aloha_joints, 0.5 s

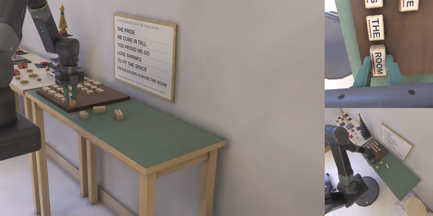R joints -34 44 107 1 30 -57, 422 167 782, -1 0 -100, 100 0 -1, 23. Torso joints 419. Base. Camera -294 -1294 1324, 60 72 -34, 77 -63 3
[-0.591, 0.763, 1.863, 0.014, 0.521, -0.996, 0.21, 0.419, 0.000, 0.000, 0.000]

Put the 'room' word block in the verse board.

[-0.590, 0.787, 1.862, 0.015, 0.498, -0.998, 0.09, 0.419, 0.000, 0.000, 0.000]
